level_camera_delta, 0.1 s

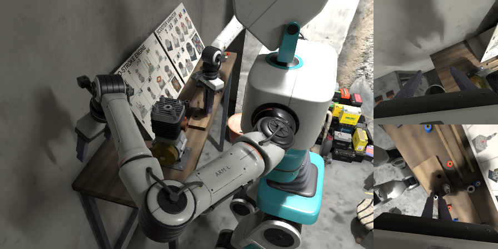R 94 792 1035, 0 100 0, -56 0 83, 12. L -261 595 604, -35 91 23, 54 0 84, 93. Base. Camera 824, 0 65 76, 100 0 0

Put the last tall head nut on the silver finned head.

R500497500500500500488 B500500500
